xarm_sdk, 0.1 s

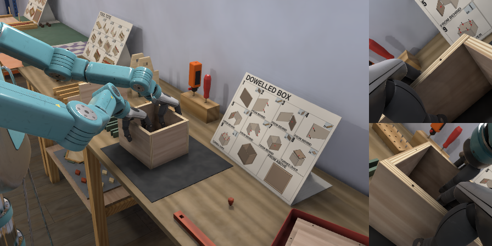R 484 132 82, 2 6 -100, 95 31 4, 37, tips 15 20 124, 21 72 125, 4 72 125. L 623 175 84, 0 0 -100, -95 -31 0, 35, tips 15 -22 124, 21 -72 125, 4 -72 125. Base. Camera 238 -962 739, 32 82 -48, 93 -36 1
right.set_servo_cartesian([484.3, 131.9, 82.3, 177.9, -2.9, 108.3])
right.set_gripper_position(330)
right.move_thumb(15.2, 20.2, 124.4)
right.move_index(20.9, 72.5, 125.3)
right.move_middle(3.5, 72.4, 124.8)
left.set_servo_cartesian([622.6, 175.4, 83.9, -180.0, 0.0, -72.2])
left.set_gripper_position(308)
left.move_thumb(15.2, -21.8, 124.1)
left.move_index(21.1, -71.7, 125.3)
left.move_middle(3.8, -71.6, 125.3)
base.move(0.0, 0.0, 0.0)

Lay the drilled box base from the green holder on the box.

right.set_servo_cartesian([484.4, 131.9, 86.3, 177.9, -2.9, 108.3])
right.set_gripper_position(328)
right.move_thumb(15.4, 19.9, 124.3)
right.move_index(20.8, 72.3, 125.4)
right.move_middle(3.2, 72.3, 124.9)
left.set_servo_cartesian([622.6, 175.4, 87.9, -180.0, 0.0, -72.2])
left.set_gripper_position(303)
left.move_thumb(15.2, -22.0, 124.1)
left.move_index(21.1, -71.8, 125.2)
left.move_middle(3.8, -71.5, 125.5)
base.move(-0.1, 0.0, 0.0)
